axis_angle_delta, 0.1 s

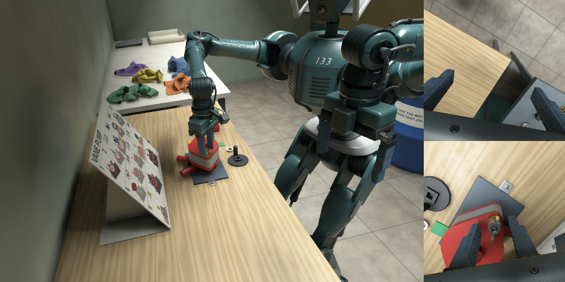R 467 -77 111, 0 -1 -100, 87 50 0, 40. L 405 389 289, 0 0 -100, 0 100 0, 110. Base. Camera 850 689 624, -41 -77 -49, -86 50 -8

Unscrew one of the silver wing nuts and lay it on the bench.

right position: 0.0 0.0 0.0; rotation: 0.00 0.00 1.00 1.0; gripper: 0.9
left position: 0.0 0.0 0.0
base: 0.0 0.0 0.0
